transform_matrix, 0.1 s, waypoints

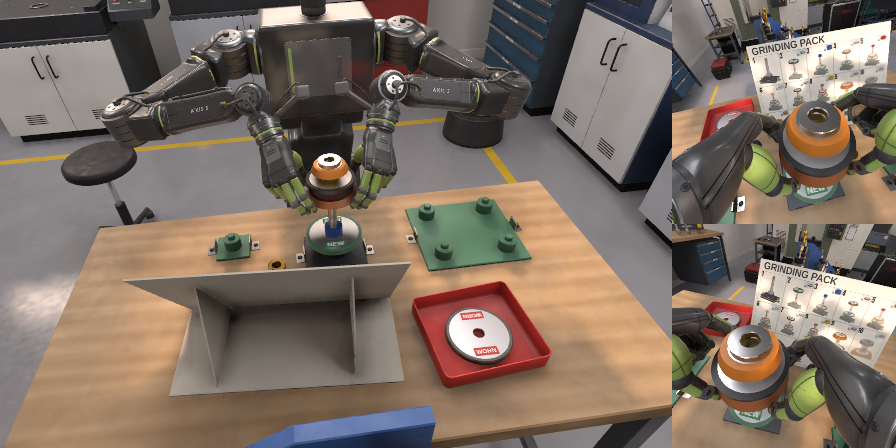R 456 -61 180, 4 47 -88, 99 -12 -1, 64, tips 11 7 124, 23 87 125, 6 85 125, -10 40 65, -21 39 58. L 456 29 180, 4 -47 -88, -99 -10 1, 65, tips 12 -7 124, 22 -88 125, 6 -85 126, -9 -40 64, -21 -39 58. Base. Camera 1176 -69 723, -75 6 -66, 12 99 -4
right matrix: 0.108 0.993 0.043 0.456 0.878 -0.116 0.465 -0.061 0.467 -0.012 -0.884 0.180; gripper: 0.064; thumb: 0.011 0.007 0.124; index: 0.023 0.087 0.125; middle: 0.006 0.085 0.125; ring: -0.010 0.040 0.065; little: -0.021 0.039 0.058
left matrix: 0.096 -0.995 0.040 0.456 -0.878 -0.104 -0.468 0.029 0.469 0.010 -0.883 0.180; gripper: 0.065; thumb: 0.012 -0.007 0.124; index: 0.022 -0.088 0.125; middle: 0.006 -0.085 0.126; ring: -0.009 -0.040 0.064; little: -0.021 -0.039 0.058
base: 0.000 0.000 0.000

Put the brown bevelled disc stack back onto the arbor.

right matrix: 0.104 0.994 0.044 0.455 0.876 -0.113 0.468 -0.059 0.470 -0.011 -0.882 0.159; gripper: 0.062; thumb: 0.016 0.009 0.125; index: 0.025 0.085 0.125; little: -0.022 0.039 0.059
left matrix: 0.087 -0.995 0.042 0.455 -0.877 -0.097 -0.470 0.027 0.472 0.004 -0.882 0.159; gripper: 0.062; thumb: 0.016 -0.008 0.125; index: 0.024 -0.085 0.125; middle: 0.006 -0.085 0.125; ring: -0.010 -0.040 0.064; little: -0.021 -0.039 0.059
